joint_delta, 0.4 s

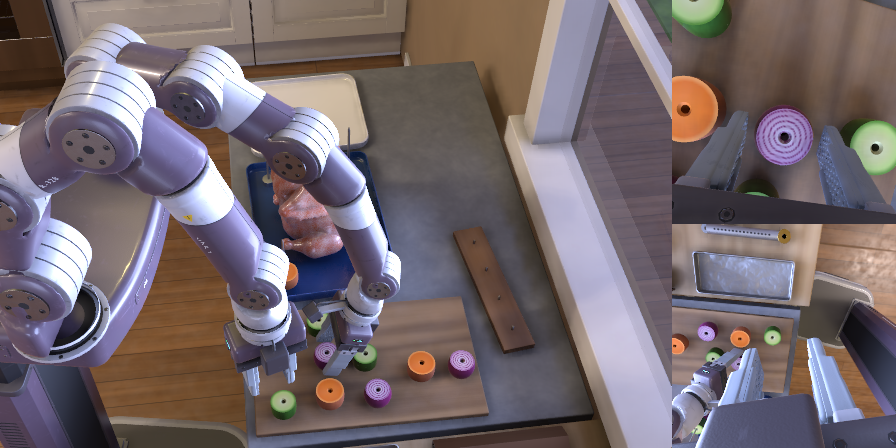R joints 3 2 36 118 0 23 60, 334 -204 1134, 0 0 -100, -89 -45 0, 40. L joints -19 84 15 59 18 41 17, 397 28 837, -37 -9 -93, -24 97 0, 59. Torso joints 906. Base. Camera 465 -837 2195, -4 65 -76, 100 7 0

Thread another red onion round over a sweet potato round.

L500509498492500499500500 B500500500
